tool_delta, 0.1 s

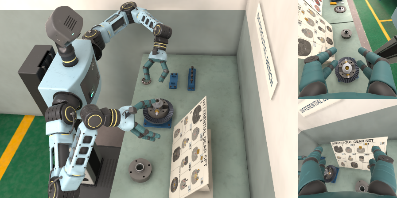R -56 798 602, 84 48 25, 9 33 -94, 112, tips 19 -66 131, 19 66 131, -19 66 131, -19 -66 131. L -50 917 936, -23 66 -72, -95 0 30, 49, tips 19 33 131, 19 -33 131, -19 -33 131, -19 32 131. Base. Camera 1223, -6 75 66, 100 8 0

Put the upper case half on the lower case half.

R500499498502498498500 L499500496503500497501t500501500i500500500m500500500r500500500 B500500500
